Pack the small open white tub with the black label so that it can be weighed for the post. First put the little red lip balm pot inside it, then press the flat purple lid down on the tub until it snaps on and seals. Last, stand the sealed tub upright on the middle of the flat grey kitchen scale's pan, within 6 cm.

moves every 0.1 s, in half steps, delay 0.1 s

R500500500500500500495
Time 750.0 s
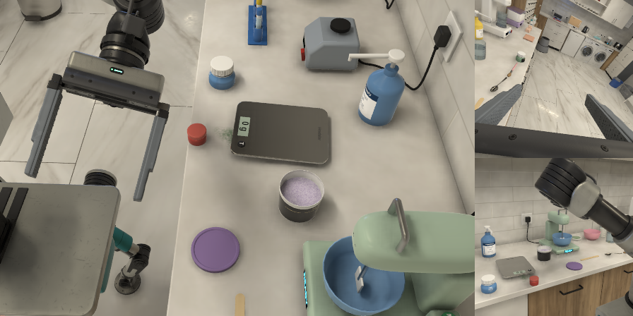C552 R450625333481538410404474509128e394577447

R505508515504494501500
R512522538513484504495
R520534561522476506500
R524542575527470508495
R527548581529466510500
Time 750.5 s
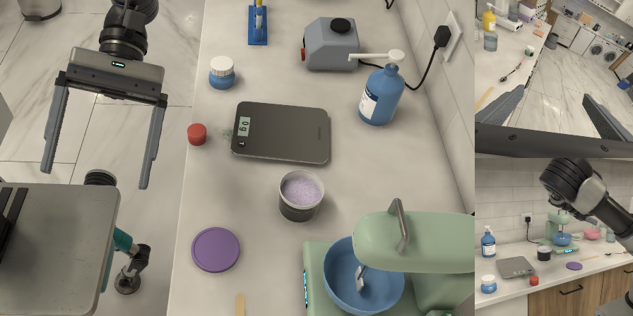C552 R453629340489545411404471497112e389574446

R527550583529466510494
R527550586529466510500
R527548586529466510495e458452463
R526548588532466510500e464454460
R526548588532466510494e471454455
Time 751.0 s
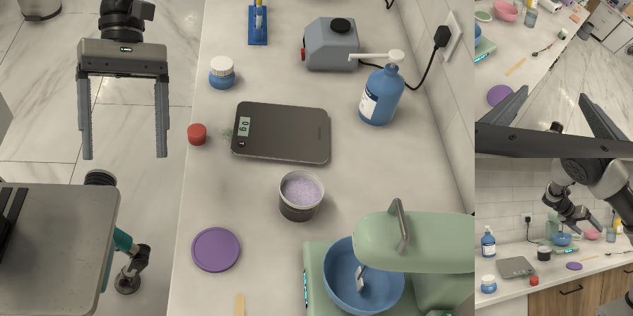C552 R459639358506563422411468467102e378562440

R525548589532466510500e479454449
R525548589530466508495
R523546591530466508500
R525546589530464508494
R525546589529464510500
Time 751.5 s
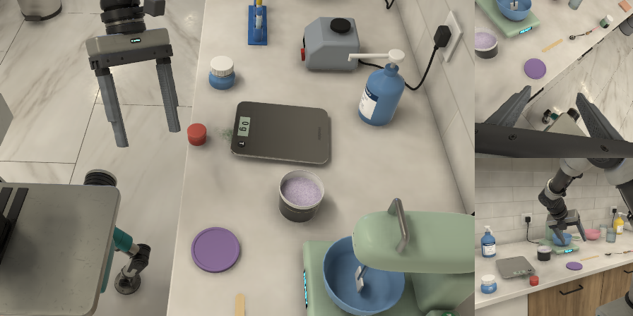C552 R464649377519579442425473439084e373553430

R523546591529466510495
R523546591530466508500
R522546592532466510494
R522546589532466510500
R522548589532466510496
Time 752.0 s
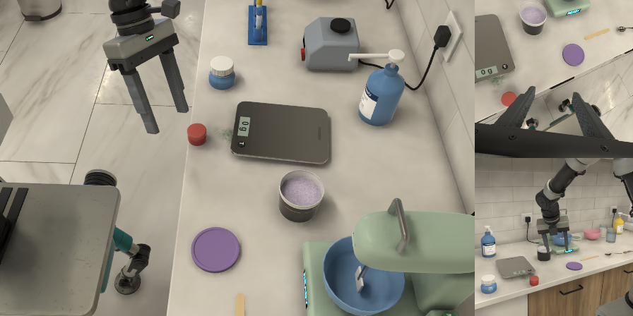C552 R470660396525591466446484418074e377548420

R522550587530466508500
R523554585527470508500
R527562578520476505500
R529576566
R527576545
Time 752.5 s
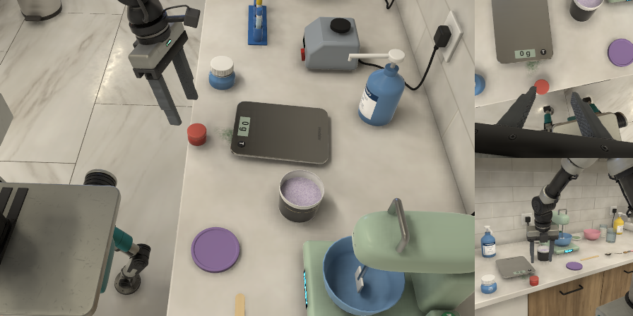C552 R475672414525596489465498406070e387548415

R523562523
R513540506503500500500
hold
hold
R500502500500500500500
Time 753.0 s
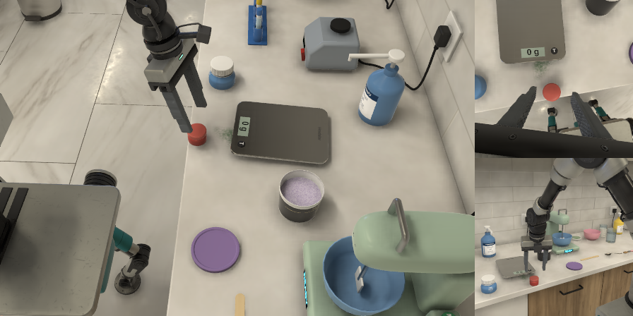C552 R479682418525597491467500406070e395555421

hold
hold
R504518501
R507536501
R509550502
R506550503
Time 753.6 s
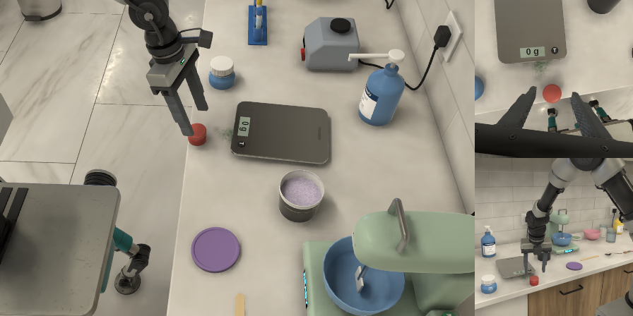C552 R479686419524597491467500406070e397556422

R503540500
R501528501
R500516500
hold
hold
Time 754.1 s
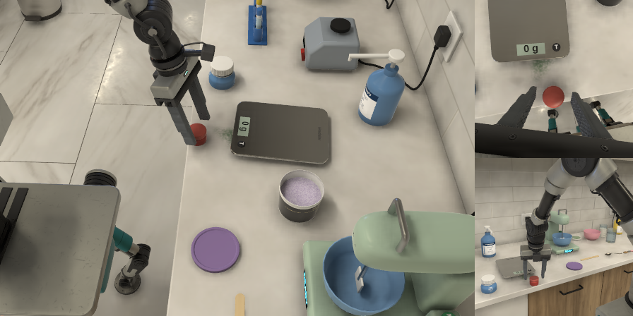C552 R480693419525597491467500406070e402560424

hold
R500500500500500500463
hold
hold
hold
hold
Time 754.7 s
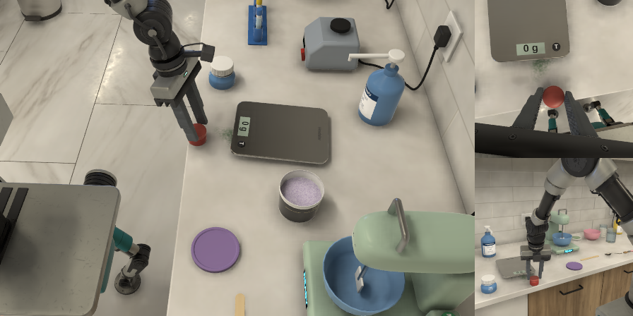C552 R480693419525597491467500406043e402560424

hold
R500472500500502500500
R503440497500504500500
R515408489500508500500
R528396477500512500500
R549400460499514501500
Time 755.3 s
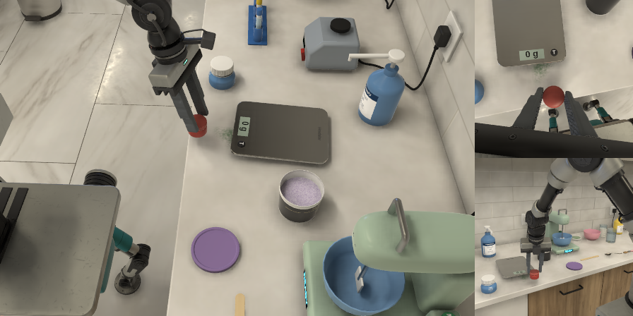C552 R481682418524596491464500407042e398557422

R565414445499516501500e511498488
R581436433500514500500e535514494
R592456427500514500500e555526493
R596474422500514500500
R599488419500514500500e577548491
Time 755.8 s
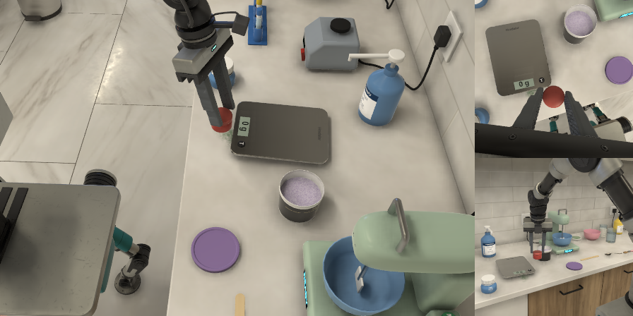C552 R497667405522597488454499411042e401557419

R599496419500514497500e582558493
R600500418500514497500e583564488
R600504418500516497500e586574485
R600508421500514500500e589580475
R598514424500512500500e588588471
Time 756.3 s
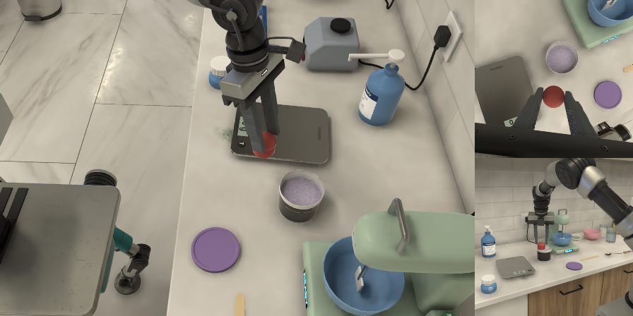C552 R518666387521597485444499417042e419569416

R591518428500508497500e583584461
R570526442
R549528460500502497500
R526522480e525534487
hold
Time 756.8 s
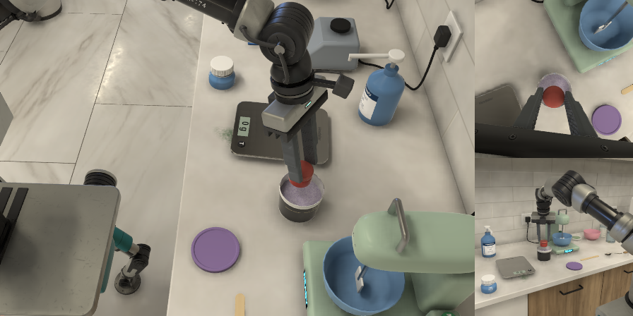C552 R534671375520597484440500420042e435586409

hold
R500500500
hold
hold
R500522497
R498546496
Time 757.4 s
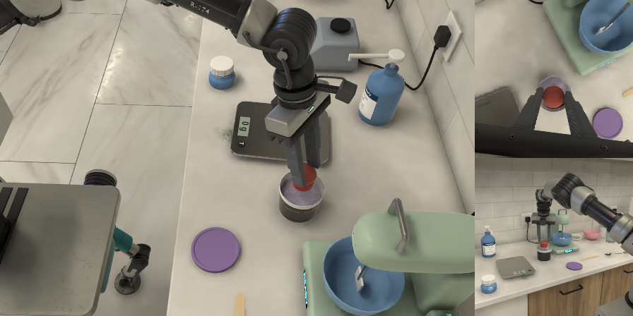C552 R534672374521597484440500420042e436588409

R498564496
R499564499
R499562499
R499560499
R500552500
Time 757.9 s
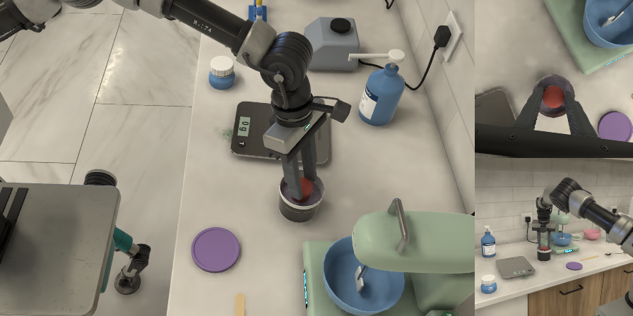C552 R534683373521597484440500420042e438592409

R500540500
R500526500
hold
hold
hold
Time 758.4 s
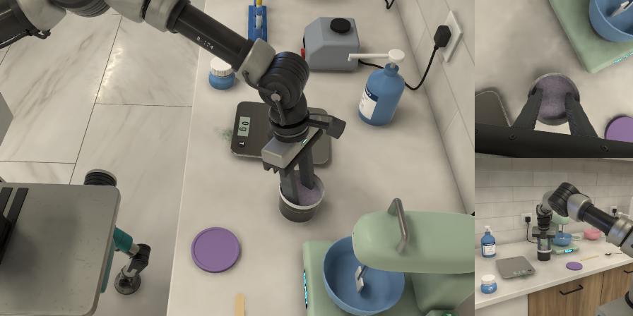C552 R534692373521597484440500420042e439596410

R499500501500500500510
R499500501500500500504
hold
R500500500
hold
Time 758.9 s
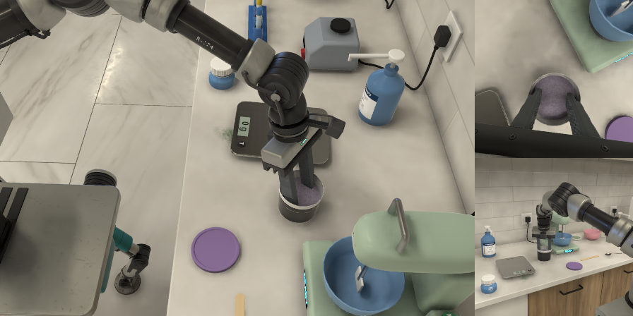C552 R534692373521597484440500420046e439596410

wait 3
R500476500
R500450500
R500428500500502500500
R494422497500504500507
R468430479499510499500
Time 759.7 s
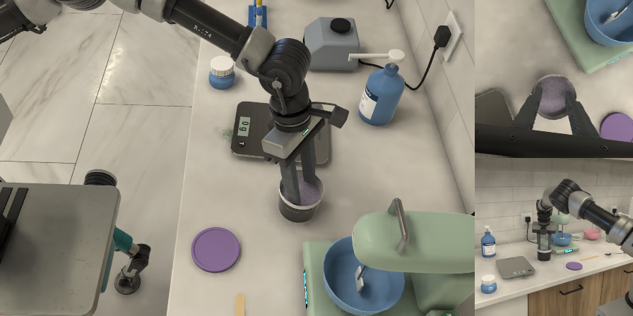C552 R534683373521597484440500420047e438593410

R437440460496516496520
R407468441494520495500
R393492434494522495520
R386514430494524495500
R384526429494524495519
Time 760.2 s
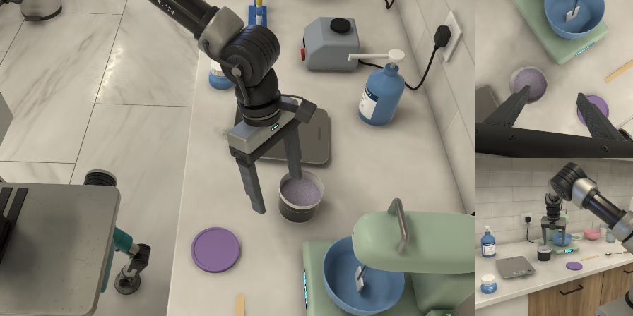C552 R518675363522595479430500428094e429580414

R387538431493524496500
R394552435494522497500
R412570448496516499500
R434580460
R460570475
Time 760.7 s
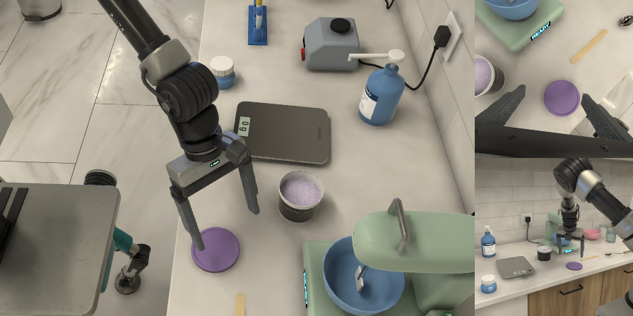C552 R496685350521594472420500440113e422572416

R481552488
R493528496
hold
hold
hold
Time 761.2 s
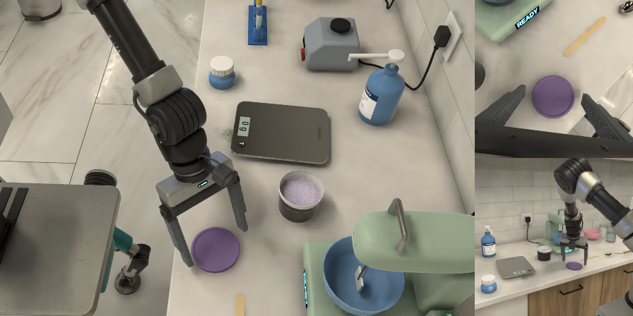C552 R492694348521594471420500440113e424574414

R500514500
R500528500
R500534500
R500526500
R500516503
hold
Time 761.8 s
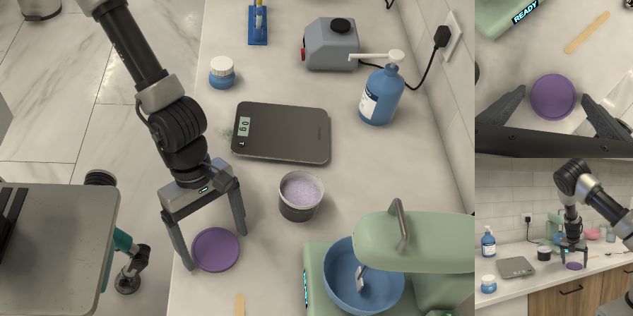C552 R492699348521594471420500440113e427576413

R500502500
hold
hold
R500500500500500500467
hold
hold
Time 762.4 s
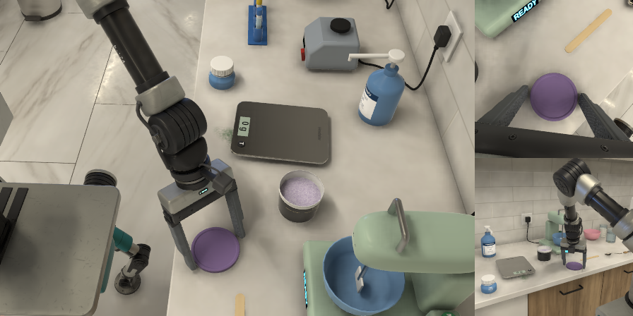C552 R492699348521594472420500440095e427576413

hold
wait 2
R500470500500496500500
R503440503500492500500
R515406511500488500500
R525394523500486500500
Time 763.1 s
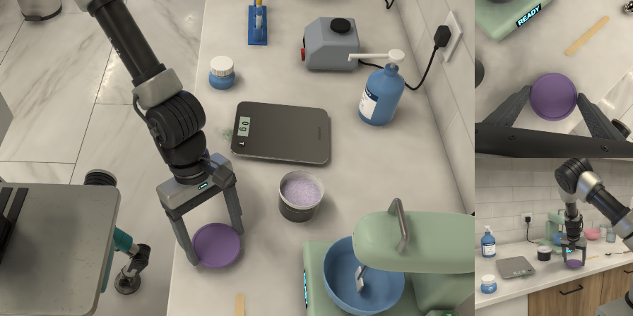C552 R493693348522594472421500438095e425574413

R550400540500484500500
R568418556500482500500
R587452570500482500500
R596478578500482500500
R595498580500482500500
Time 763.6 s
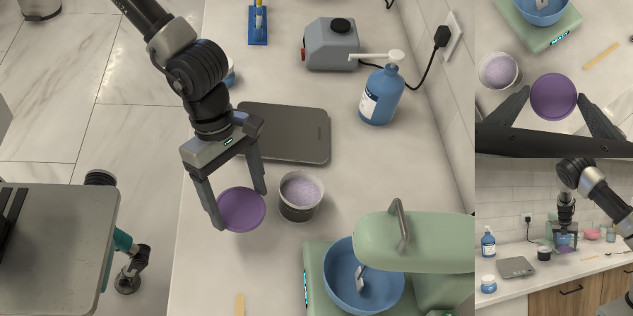C552 R506676359525594475430500429095e419569416

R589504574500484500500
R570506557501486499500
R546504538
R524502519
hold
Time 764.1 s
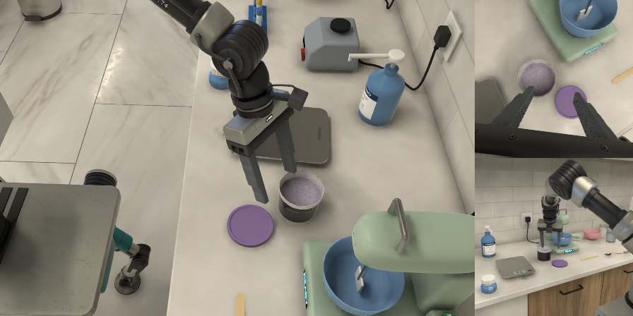C552 R521676371527594478437500422080e426578418

hold
hold
R477500490500500500508
R449500479499498499519
R420502466499496499500
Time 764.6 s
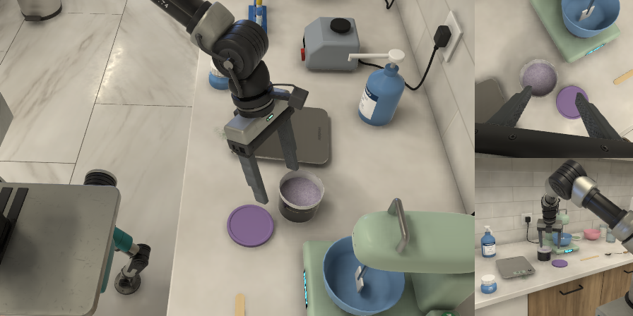C552 R520677371527594478437500422097e426578418

R410508460499496499505
R429534463
R460560470500498500500e505488470
R492576479e531512469
R511576485500500500503e539526471
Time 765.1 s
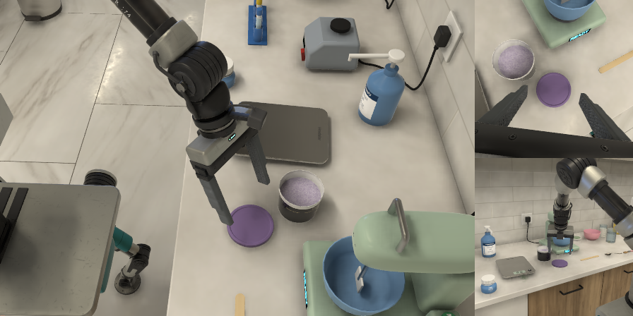C552 R506683364529593478439500421104e419569415

R515562492e536530481
R514546496e526524489
R507526498e514512494
hold
hold
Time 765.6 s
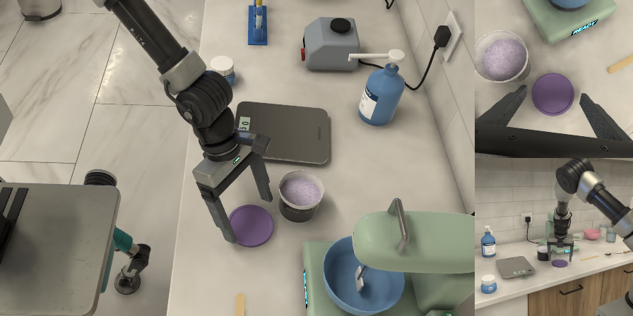C552 R508694362529593478439500421107e426574411

hold
R505512497
R508524494
R508530494499498501500
R503526497
R501516501
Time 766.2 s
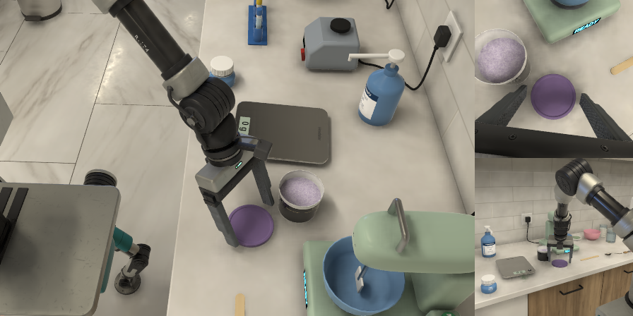C552 R509697362529593478439500421107e428576410

hold
hold
hold
R500500500500500500473
hold
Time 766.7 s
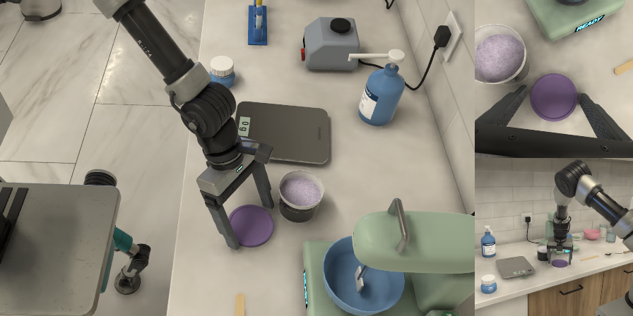C552 R510699362529593478440499420106e429577410

hold
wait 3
R499470499500502500500
R497438497
R493402496
R493386499500502500500
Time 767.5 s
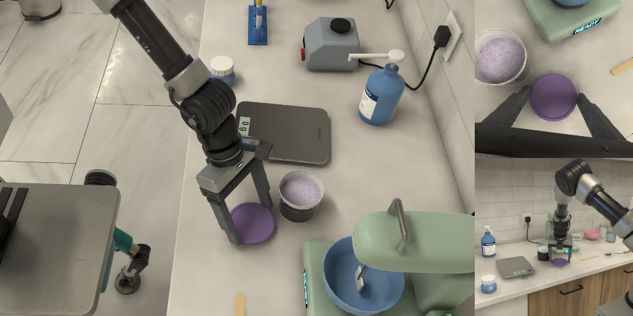C552 R510695361529593477439500421095e427575410

R509392514500504500500
R533412532
R557452551
R568488558500502500500
R561508552500502500500
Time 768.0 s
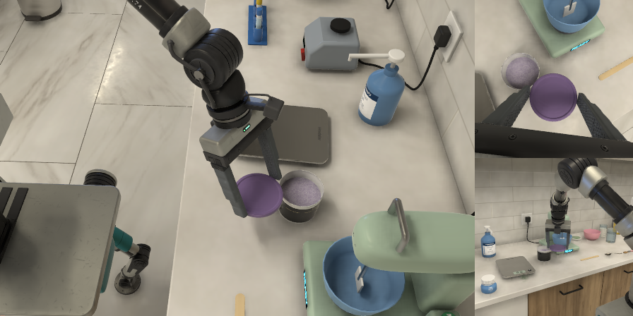C552 R513675366528593477438500422095e421570414

R546512538
R525506520
hold
R503502503
hold
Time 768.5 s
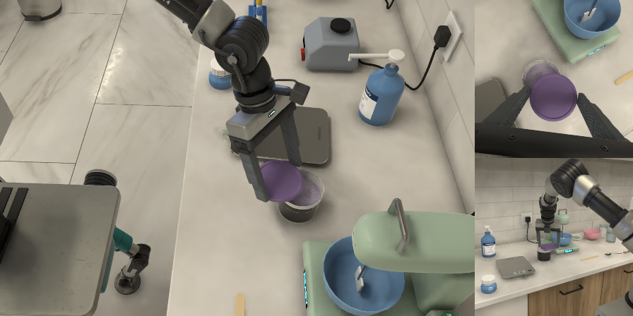C552 R522676373528593477437499422095e425577417

hold
R529502504495500493500
R554504505491500489500
R563512508489500488500
R551518506
R530520503
